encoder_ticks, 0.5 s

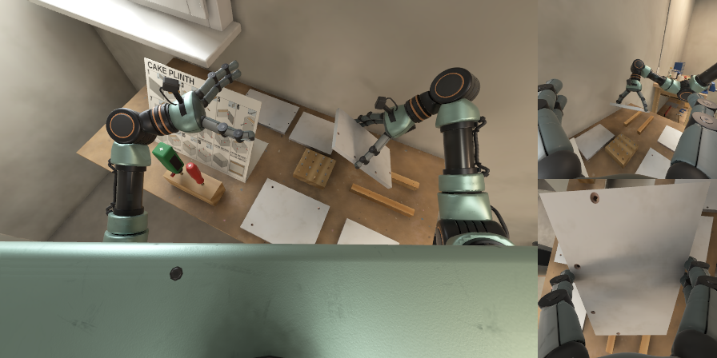R joints 18 28 99 64 -108 32, 484 -256 207, 1 54 -84, 97 -21 -13, 126, tips 0 -82 142, 12 80 143, -12 80 143. L joints 2 12 119 101 -70 30, 449 52 406, 21 -97 13, -98 -21 1, 126, tips 0 90 135, 12 -89 136, -12 -90 136. Torso joints 765. Base. Camera 114 0 744, 42 0 -91, 1 -100 0
2248,2371,3172,2779,816,2411,126,0,-82,142,12,80,143,-12,80,143,2071,2189,3402,3199,1257,2389,126,0,90,135,12,-89,136,-12,-90,136,765,0,0,2048

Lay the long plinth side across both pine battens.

2223,2363,3082,2531,861,2334,126,0,-45,151,12,54,151,-12,52,151,2070,2188,3402,3199,1257,2388,126,0,91,136,12,-90,136,-12,-89,136,765,0,0,2048
